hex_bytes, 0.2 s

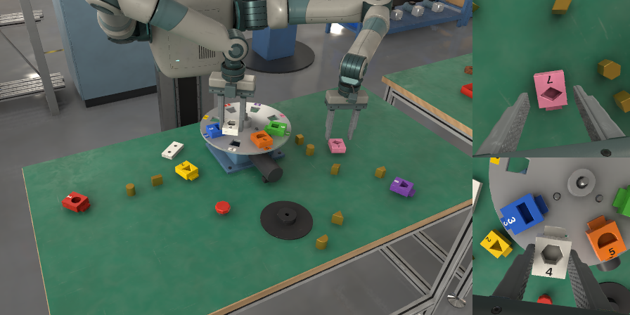R 1 723 1091, -1 100 0, 99 1 -15, 48. L 371 836 1214, -1 100 0, -100 -1 -6, 67. Base. Camera 1717, 1 61 79, 100 -2 0

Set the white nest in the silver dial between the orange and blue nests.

8208608FE80E80B8E6B518008008008008008007AF800800800
